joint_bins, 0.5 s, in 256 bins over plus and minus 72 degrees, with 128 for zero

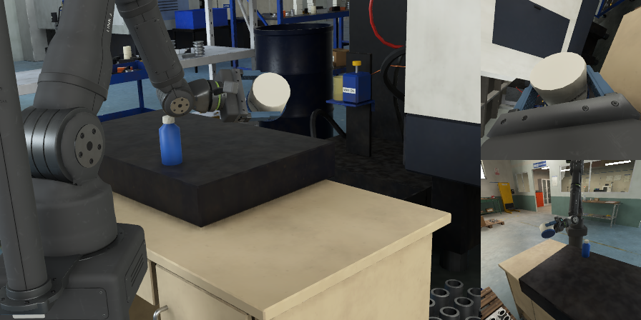R joints 20 34 117 -129 63 33, 471 -330 279, 43 -90 -11, -55 -17 -82, 88. Camera -909 -367 542, 95 8 -29, 7 -100 -5

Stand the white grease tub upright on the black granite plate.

106 126 121 141 130 178 185
